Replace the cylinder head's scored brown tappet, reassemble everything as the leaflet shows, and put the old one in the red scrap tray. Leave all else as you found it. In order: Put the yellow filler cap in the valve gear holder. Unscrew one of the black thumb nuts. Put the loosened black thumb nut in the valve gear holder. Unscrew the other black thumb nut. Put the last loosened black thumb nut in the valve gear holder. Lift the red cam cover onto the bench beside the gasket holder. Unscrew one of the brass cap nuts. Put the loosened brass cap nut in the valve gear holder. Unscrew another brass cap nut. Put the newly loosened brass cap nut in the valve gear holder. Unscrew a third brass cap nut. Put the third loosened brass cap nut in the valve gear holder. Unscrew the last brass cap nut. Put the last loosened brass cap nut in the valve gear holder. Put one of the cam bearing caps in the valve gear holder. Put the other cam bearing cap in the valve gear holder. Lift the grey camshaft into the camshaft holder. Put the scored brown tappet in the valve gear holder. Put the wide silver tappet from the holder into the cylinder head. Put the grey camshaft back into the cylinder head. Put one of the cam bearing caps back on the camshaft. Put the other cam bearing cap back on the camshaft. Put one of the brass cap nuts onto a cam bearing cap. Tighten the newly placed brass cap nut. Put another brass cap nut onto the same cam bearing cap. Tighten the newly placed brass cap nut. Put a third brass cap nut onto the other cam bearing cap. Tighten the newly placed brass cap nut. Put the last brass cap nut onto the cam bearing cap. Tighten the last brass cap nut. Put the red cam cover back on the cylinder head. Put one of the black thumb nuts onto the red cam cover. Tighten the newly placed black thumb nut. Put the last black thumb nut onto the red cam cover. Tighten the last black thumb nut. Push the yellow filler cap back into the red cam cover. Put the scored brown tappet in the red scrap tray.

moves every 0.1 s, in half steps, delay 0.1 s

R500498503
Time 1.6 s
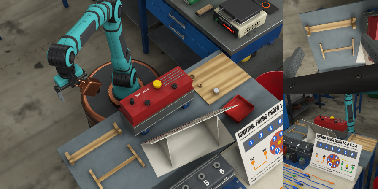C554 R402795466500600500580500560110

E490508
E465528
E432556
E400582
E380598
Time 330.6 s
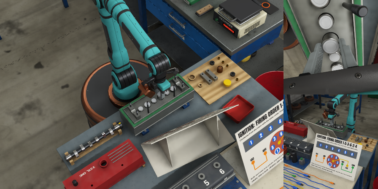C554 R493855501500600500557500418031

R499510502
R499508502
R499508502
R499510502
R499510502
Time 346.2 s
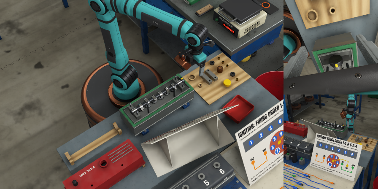C554 R542846533500600499556499417094

R590574563
R587578561
R580586556
R570590550
R550582534
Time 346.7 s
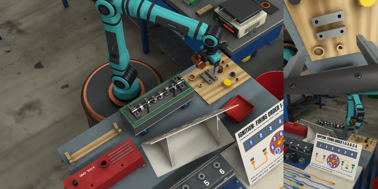C554 R560863545499600499556499417094

R527566521
R509540508
hold
hold
hold
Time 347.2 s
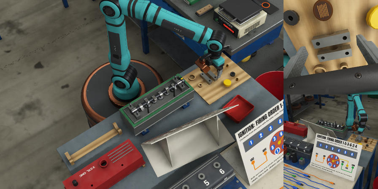C554 R565874548500600499556499417094

hold
hold
hold
R497498498
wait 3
R499510502
R497524501
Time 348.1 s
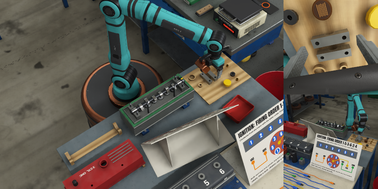C554 R565874548500600499556499417094

R497536501
R497538501
R497532501
R497520501
hold
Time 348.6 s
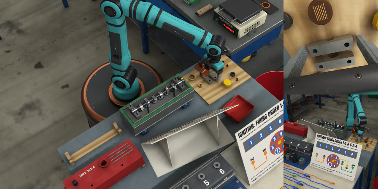C554 R565882548500600499556499417094

hold
hold
R497498501502500501460
R497498501502500501460
R499498502500500500460
R499498502500500500490
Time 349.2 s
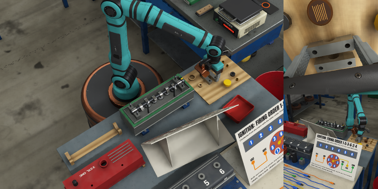C554 R565882548500600500556500417079

R499498502500500500490
R497498501501500498490
hold
hold
hold
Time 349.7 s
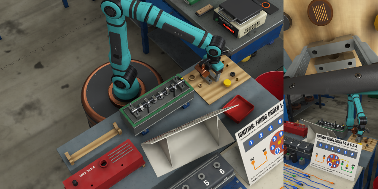C554 R565882548500600500556500417079

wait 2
R498478499
R497456498
R486422493
R473400487
R455390474
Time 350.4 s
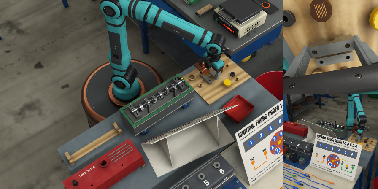C554 R564876548500600500556500417079

R442394464
R430406453
R419414448
R413422444
R408428443
